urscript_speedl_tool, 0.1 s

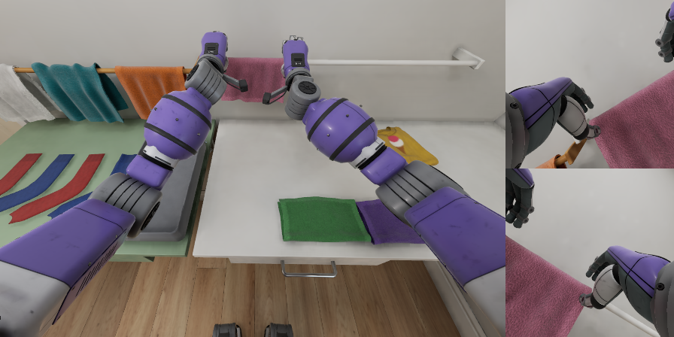R 102 240 613, 1 47 88, 0 -88 47, 37, tips 15 21 124, 21 73 125, 4 73 125, -13 74 121. L -89 232 614, -1 59 81, 1 81 -59, 38, tips 15 -20 124, 21 -73 125, 4 -73 125, -12 -74 122. Base. Head 0 52. Camera 1357, 0 78 62, 100 0 0

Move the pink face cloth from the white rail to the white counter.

speedl(in_tool([0.000, 0.000, 0.000, 0.00, 0.00, 0.00]), a=5) # right
rq_move(156) # right
set_thumb([0.000, 0.000, 0.000]) # right
set_index([0.000, 0.000, 0.000]) # right
set_middle([0.000, 0.000, 0.000]) # right
set_ring([0.000, 0.000, 0.000]) # right
speedl(in_tool([0.000, 0.000, 0.000, 0.00, 0.00, 0.00]), a=5) # left
rq_move(156) # left
set_thumb([0.000, 0.000, 0.000]) # left
set_index([0.000, 0.000, 0.000]) # left
set_middle([0.000, 0.000, 0.000]) # left
set_ring([0.000, 0.000, 0.000]) # left
set_base([0.000, 0.000, 0.00])
set_head([0.00, 0.00])
